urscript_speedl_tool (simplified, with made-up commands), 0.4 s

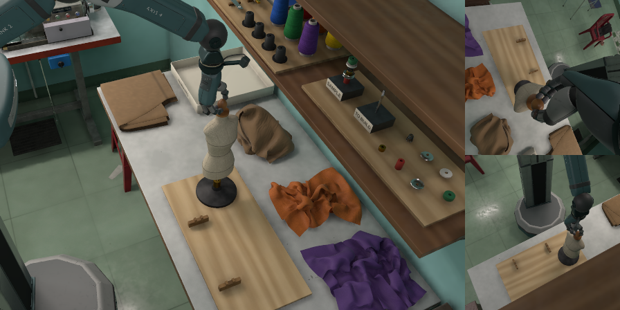R 28 893 1031, 38 80 47, -50 60 -62, 23, tips 15 28 124, 24 66 125, 7 66 125. Camera 1317, 5 73 68, 100 -7 0

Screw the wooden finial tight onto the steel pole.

speedl(in_tool([-0.003, 0.000, 0.000, 0.00, 0.46, 0.61]), a=5)
rq_move(234)
set_thumb([0.001, 0.004, -0.001])
set_index([0.000, -0.003, -0.002])
set_middle([-0.001, -0.002, 0.000])
